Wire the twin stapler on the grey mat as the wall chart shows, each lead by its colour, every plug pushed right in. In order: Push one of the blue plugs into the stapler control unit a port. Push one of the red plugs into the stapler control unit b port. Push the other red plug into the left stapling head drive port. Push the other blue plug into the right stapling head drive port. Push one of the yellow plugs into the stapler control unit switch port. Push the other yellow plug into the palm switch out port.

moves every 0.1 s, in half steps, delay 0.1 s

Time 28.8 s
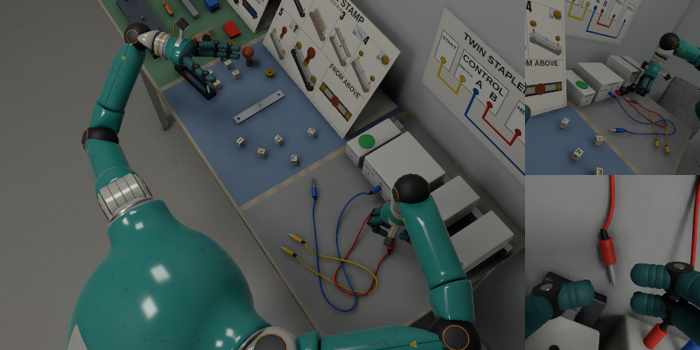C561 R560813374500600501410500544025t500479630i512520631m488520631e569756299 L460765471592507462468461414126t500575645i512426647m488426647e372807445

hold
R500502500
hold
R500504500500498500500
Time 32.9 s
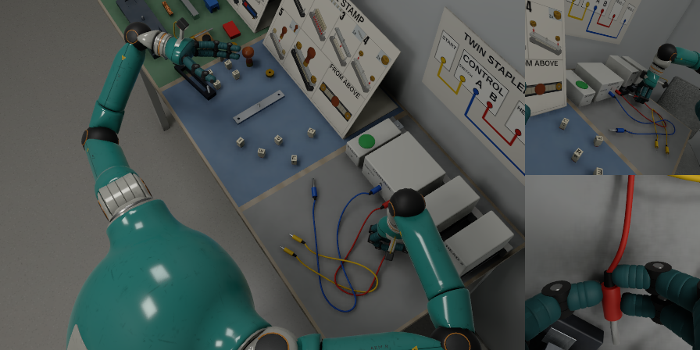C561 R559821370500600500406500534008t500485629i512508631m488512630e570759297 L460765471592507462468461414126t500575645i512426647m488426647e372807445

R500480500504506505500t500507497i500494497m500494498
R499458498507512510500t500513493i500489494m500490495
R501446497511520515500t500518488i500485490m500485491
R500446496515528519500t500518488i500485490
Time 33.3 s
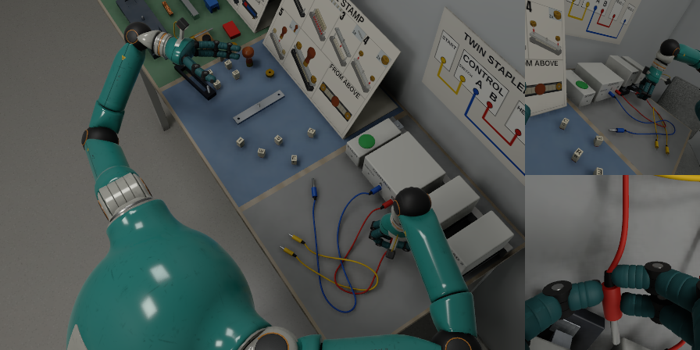C561 R558814370494600505409492542006t500486629i512507630m488512630e569757293 L460765471592507462468461414126t500575645i512426647m488426647e372807445

R498454495519536527500t500518488m500485491
R498466495520540530500
R498478495523542531500
R498488495523542531500i500484490
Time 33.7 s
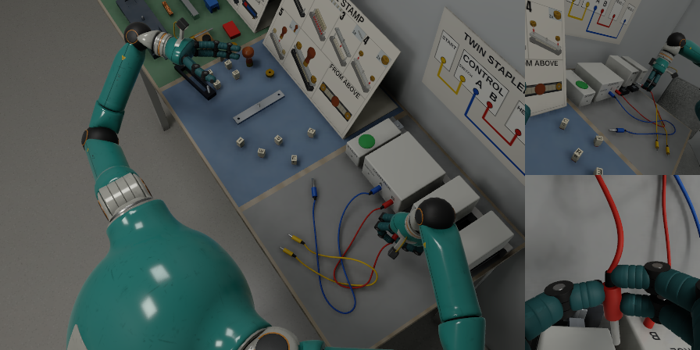C561 R557806370477594525430466562005t500487629i512507630m488511630e568756281 L460765471592507462468461414126t500575645i512426647m488426647e372807445

R500500496519538529500
R504510498519534527500
R507516501516526521500
R508516503510518513500
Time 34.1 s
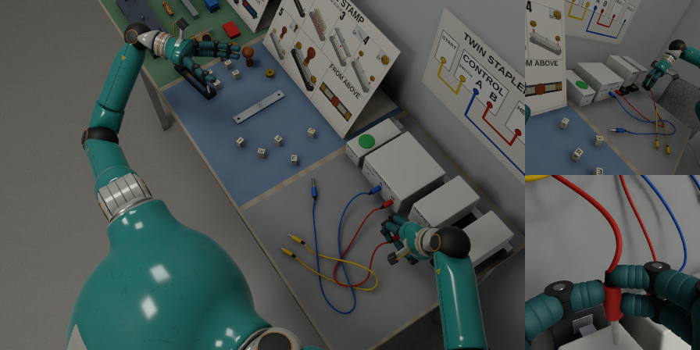C561 R558807370468584544456446571005t500487629i512507630m488511630e566757270 L460765471592507462468461414126t500575645i512426647m488426647e372807445

R503510503505510506500
hold
hold
hold
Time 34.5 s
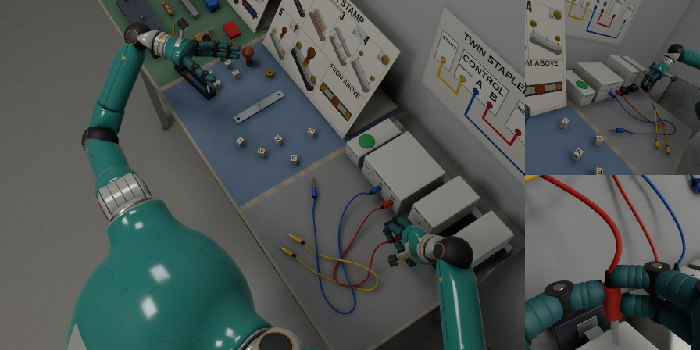C561 R558808370468582548460443572005t500487629i512507630m488511630e565758269 L460765471592507462468461414126t500575645i512426647m488426647e372807445

R513498505
R525498511501500497500e503498512
R522502514e504498514
R512506512
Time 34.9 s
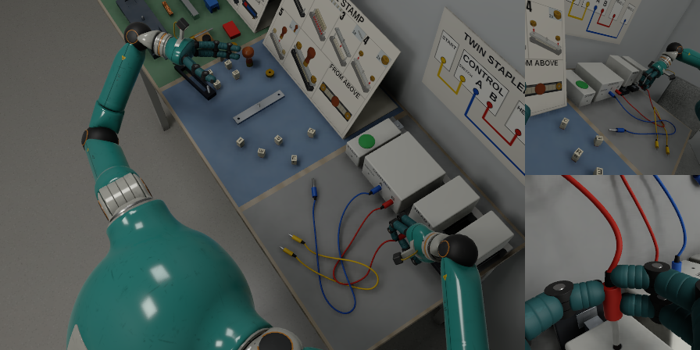C561 R562808372469582548460443571005t500487629i512507630m488511630e566758271 L460765471592507462468461414126t500575645i512426647m488426647e372807445

R509506511
R509506509
R510504508
R513500510
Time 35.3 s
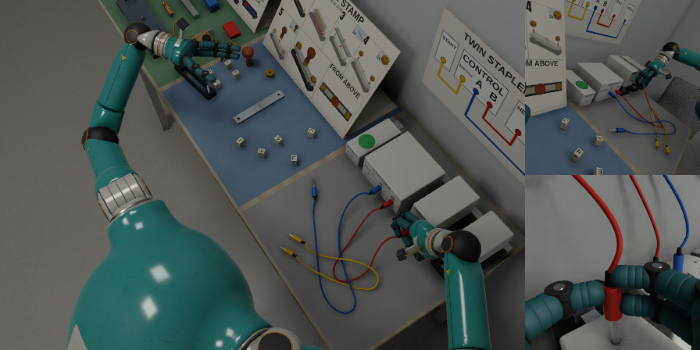C561 R564809374469582548460443572005t500487629i512507630m488511630e567759273 L460765471592507462468461414126t500575645i512426647m488426647e372807445

R517498510502500499500
R520500511503500497500
R524500515503498497500
R527500516503498497500
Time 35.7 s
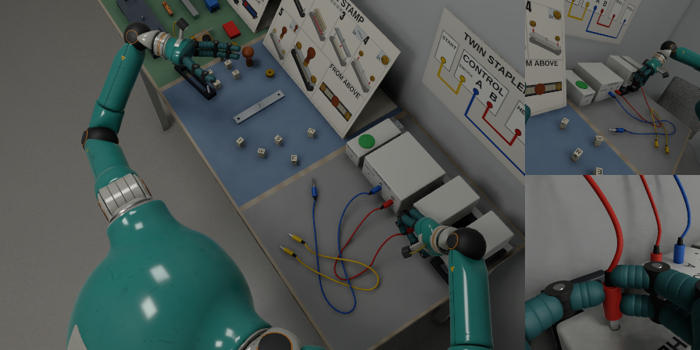C561 R567809376469582548458443571005t500487629i512507630m488511630e568760275 L460765470592507462468461414126t500575645i512426647m488426647e372807445

R532498518
R532500518501500497500
R521500513
hold
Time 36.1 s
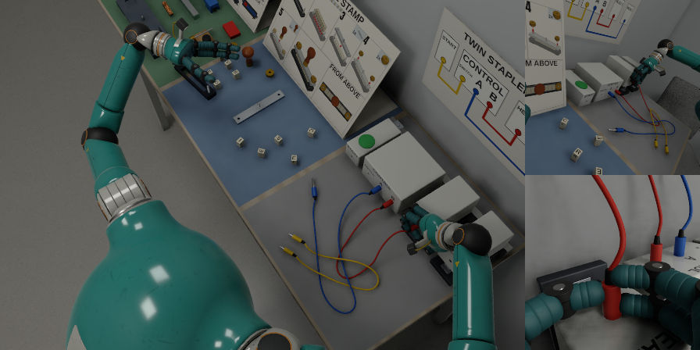C561 R570809378470582548457443570005t500487629i512507630m488511630e568761278 L459764470592507462468462414126t500575645i512426647m488426647e372807445

R514500507
R509500505
R506500504
hold
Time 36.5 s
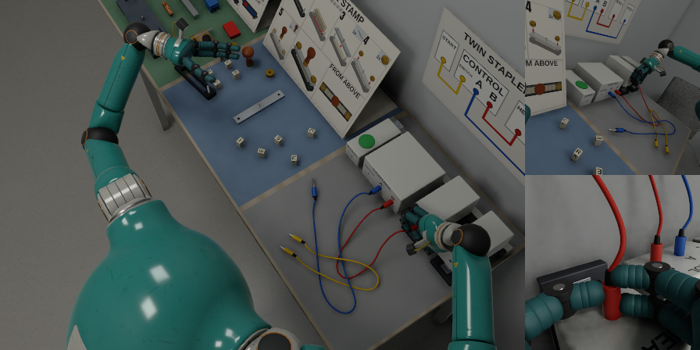C561 R569809377470582549457443570005t500487629i512507630m488511630e568760277 L460765470592507462468461414126t500575645i512426647m488426647e372807445

hold
R503500503i500485491m500485492
R503498501t500512492i500491494m500491495
R502490495t500501498i500503498m500501498
R500480489501498497500t500493501i500512500m500508500
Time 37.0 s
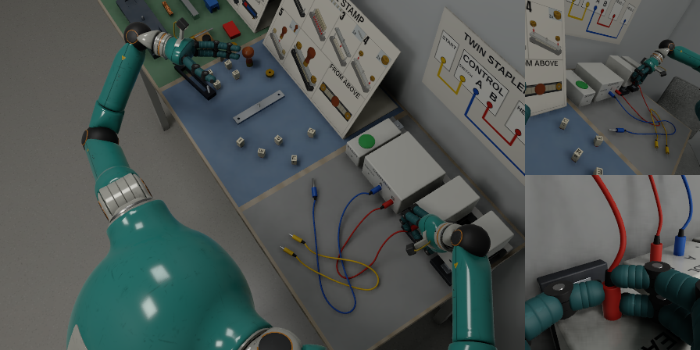C561 R569809377470582549457443570007t500486629i512508630m488512630e568760276 L460765471592507462468461414126t500575645i512426647m488426647e372807445

R488472488500494496500t500492501i500513500m500509500
R471468489498490495500t500491502
R451474502494482492500t500496500i500505501m500504501
R437480515492474486500
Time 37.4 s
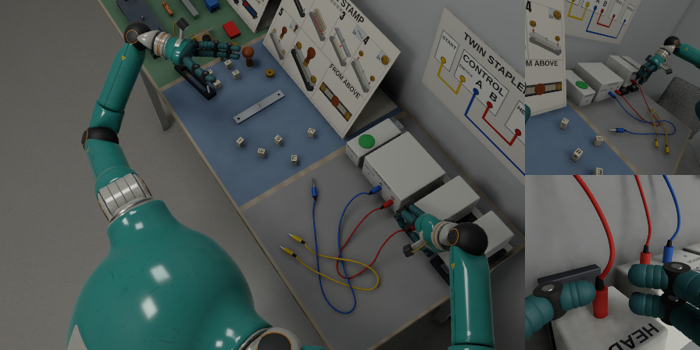C561 R563803375471584545449446567025t500478630i512520630m488520630e567757276 L460765470592507462468461414126t500575645i512426647m488426647e372807445

R428488530489466481500t500501499
R424494541488460479500t500501500
R424502551487454475500
R426506560486452473500e499488621
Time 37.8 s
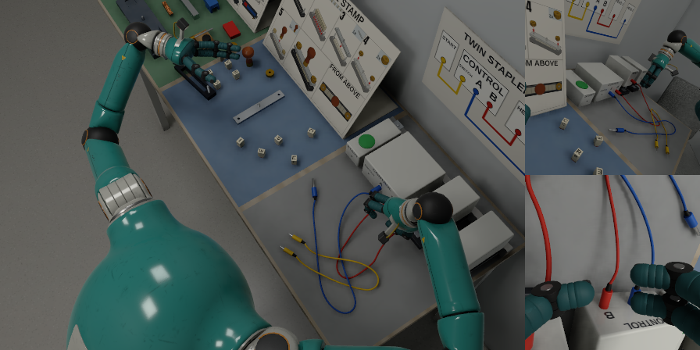C561 R547801383474592529424462552024t500479629i512520631m488520631e569756293 L460765471592507462468461414126t500575645i512426647m488426647e372807445

R426508564484450474500e488484630
R426508564486450473500e477486629
R427510561486454473500e465488627
R428512561487456475500e455488619
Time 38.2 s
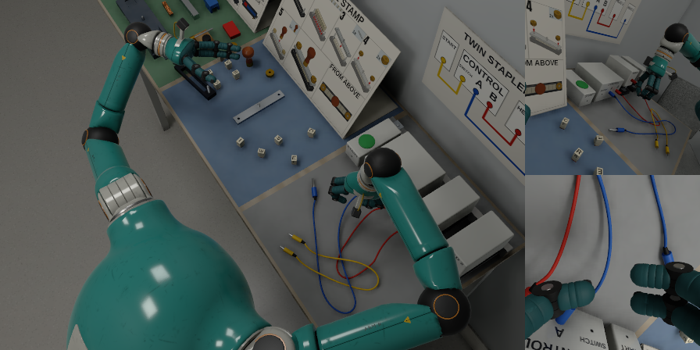C561 R531803397486599510404484523024t500479630i512520631m488520631e564753321 L460765471592507462468461414126t500575645i512426647m488426647e372807445

R434518554489462481500e452490603
R442524548493470484500
R454532538495480489500
R462534532497488493500
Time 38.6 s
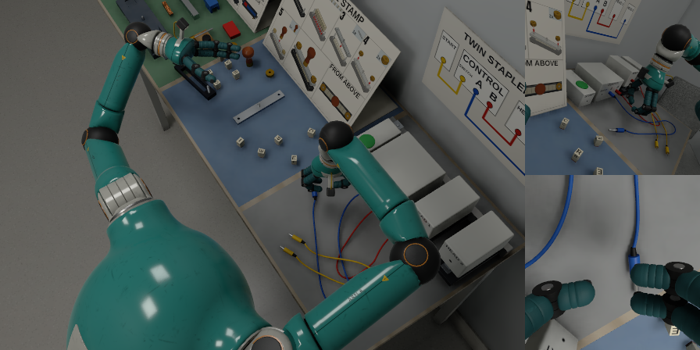C561 R519809407498600501400498500024t500479630i512520631m488520631e554752340 L460765471592507462468461414126t500575645i512426647m488426647e372807445

R469530525498492496500
R478524519501494497500
R489514509
R495504502500500500500
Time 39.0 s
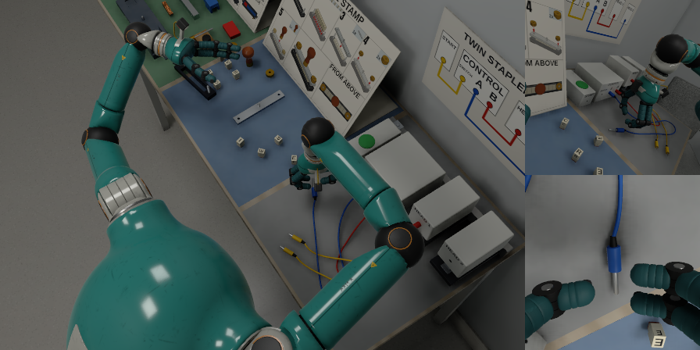C561 R514814412500600500400500495024t500479630i512520631m488520631e550755346 L460765471592507462468461414126t500575645i512426647m488426647e372807445

R500500500500500500500
hold
R502504499
R501522493
R501542487
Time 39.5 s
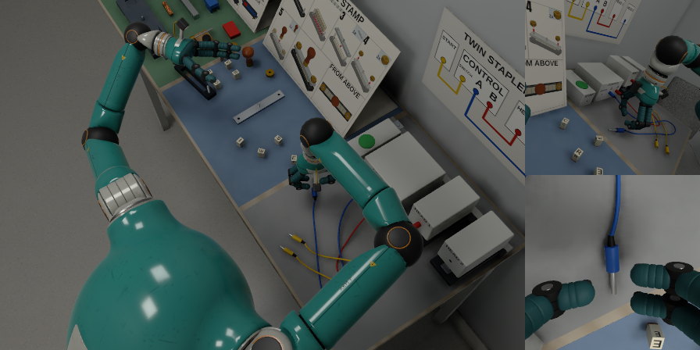C561 R514815411500600500400500495024t500479630i512520631m488520631e551756346 L460765471592507462468461414126t500575645i512426647m488426647e372807445

R501552487
R501552488
R501540493
R499524498
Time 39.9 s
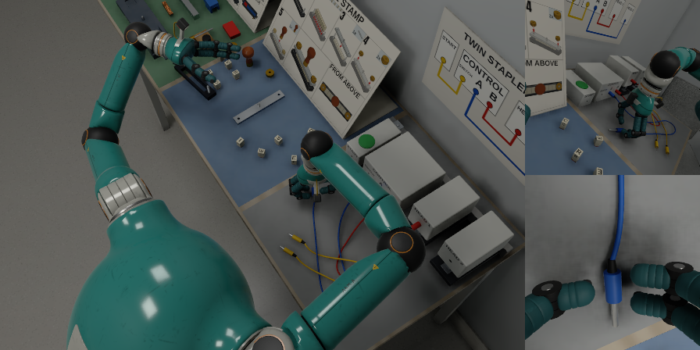C561 R514826409500600500400500495024t500479630i512520631m488520631e553761345 L460765471592507462468461414126t500575645i512426647m488426647e372807445

R498510501
R500504500
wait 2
Rt500505500i500495500m500495500
hold
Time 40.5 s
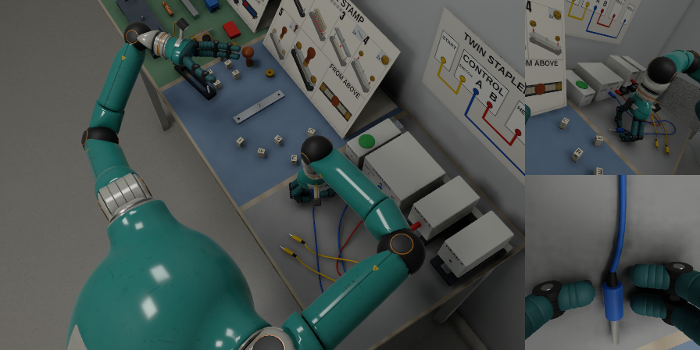C561 R514827409500600500400500495023t500480629i512520630m488519630e553762345 L460765471592507462468461414126t500575645i512426647m488426647e372807445

hold
Rt500503500i500495500m500495500
Ri500495500m500495500
Rt500502500
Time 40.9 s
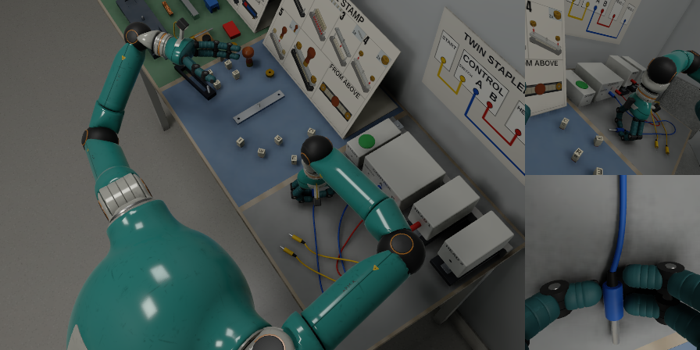C561 R514827409500600500400500495012t500484629i512513630m488514630e553762345 L460765471592507462468461414126t500575645i512426647m488426647e372807445

Rt500503500i500496500m500498500
Rt500498500i500496500m500501500
Ri500496500
Rt500501500i500499500m500499500
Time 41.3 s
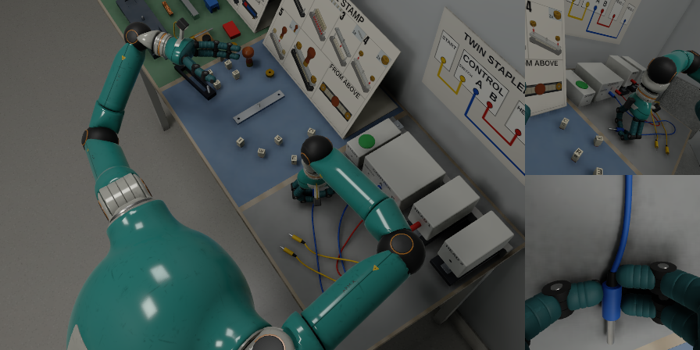C561 R514827409500600500400500495010t500484629i512510630m488513630e553762345 L460765471592507462468461414126t500575645i512426647m488426647e372807445

Rt500504499i500499499m500497499
Rt500506498i500498499m500496499
R500500500t500506498m500495499
R500496500
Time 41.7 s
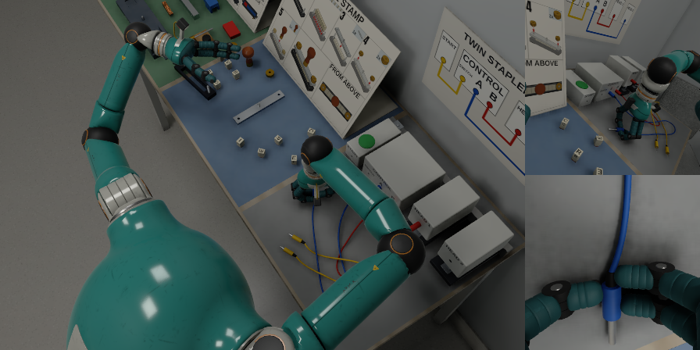C561 R514827409500600500400500495008t500486629i512509630m488512630e552762345 L460765471592507462468461414126t500575645i512426647m488426647e372807445

R500488500i500497498
R500480500t500505498i500496498m500495498
R500476500
R500474500
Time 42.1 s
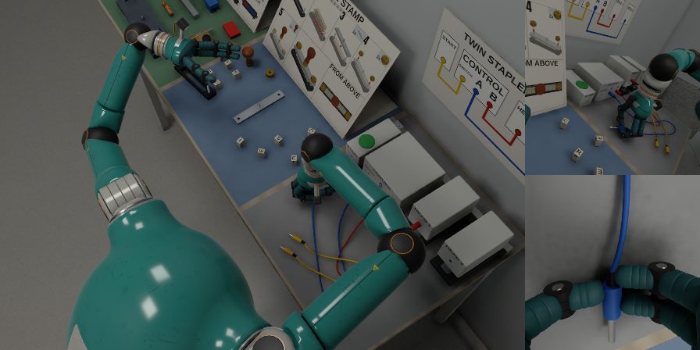C561 R514824409500600500400500495008t500486629i512510630m488512631e552760345 L460765471592507462468461414126t500575645i512426647m488426647e372807445

R500480500
hold
hold
hold
R512484488501504502500t500510494i500492496m500491495
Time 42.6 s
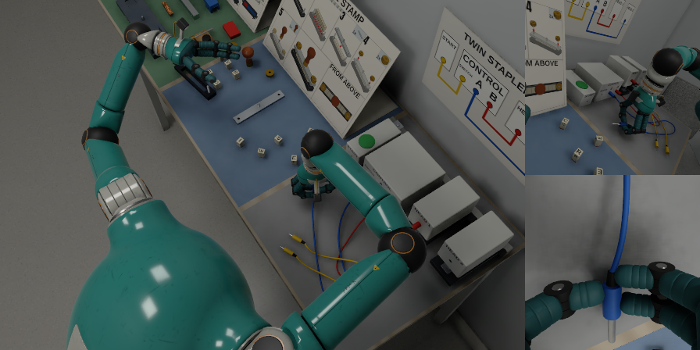C561 R514821409500600500400500495008t500486629i512510630m488512631e552759344 L460765471592507462468461414126t500575645i512426647m488426647e372807445

R523466474502512505500t500515490i500488493m500486492
R536456462507520510500t500518488i500485491m500484490
R544456452508524514500
R554460441509530516500
